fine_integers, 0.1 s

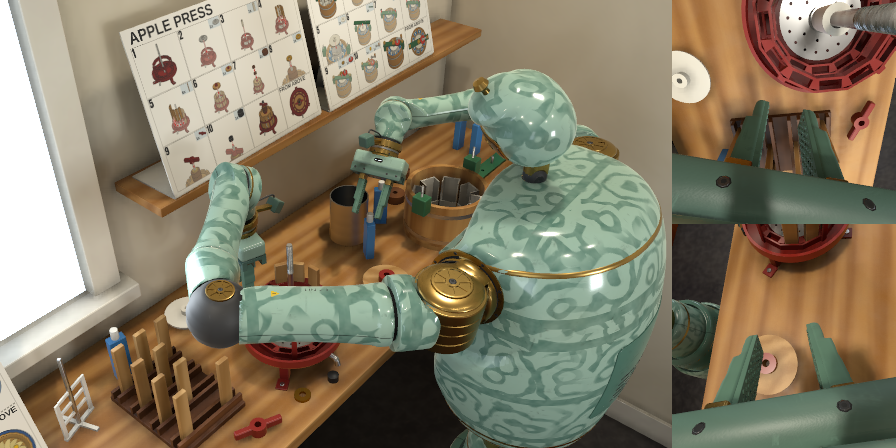R 442 -86 184, -17 64 -75, 96 27 1, 41. L 471 252 194, 1 0 -100, -95 32 -1, 28. Base. Camera -287 916 1057, 51 -63 -59, -77 -63 1
44205,-8574,18439,-15182,-20016,-5766,4054,47104,25211,19446,-18321,25498,-100,2787,0,0,0

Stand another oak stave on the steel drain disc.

44175,-8597,18441,-15183,-20021,-5763,4054,46831,31921,18896,-19953,24250,43,2787,-3,7,0
